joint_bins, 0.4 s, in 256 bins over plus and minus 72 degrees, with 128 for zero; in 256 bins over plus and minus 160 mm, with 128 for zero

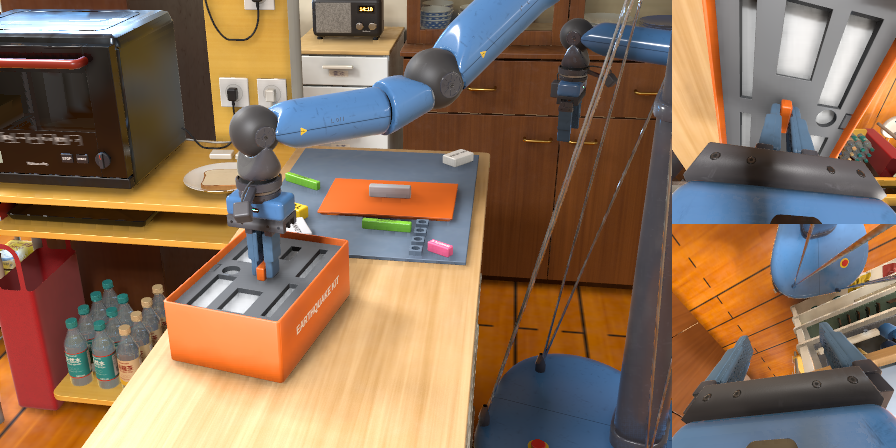R joints 1 -50 144 0 -94 -1, 145 -217 81, 0 0 -100, 0 100 0, 94. L joints 55 48 44 0 -92 -141, 428 719 111, -1 0 -100, 100 8 -1, 14. Torso joints 754. Base. Camera -187 1695 707, 41 -81 -42, -90 -44 -3

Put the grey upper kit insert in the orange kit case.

128 128 128 128 128 128 255 128 128 124 128 131 128 17 128 128 128 128
